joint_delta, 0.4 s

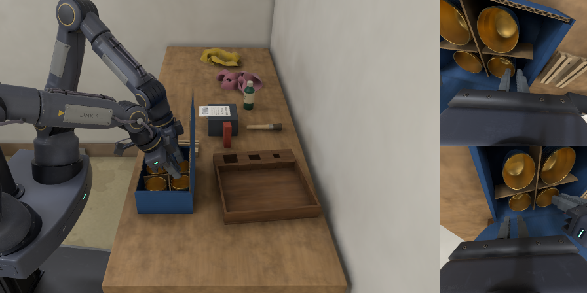R joints -26 28 7 100 -34 39 40, 501 7 118, 42 22 -88, -23 96 13, 14. L joints -22 21 -8 110 -31 36 50, 482 141 66, 35 -5 -94, -23 96 -14, 13. Torso joints 389. Base. Camera 698 -771 772, -8 81 -58, 99 11 2

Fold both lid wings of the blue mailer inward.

L482446518477522584484500 B500500500
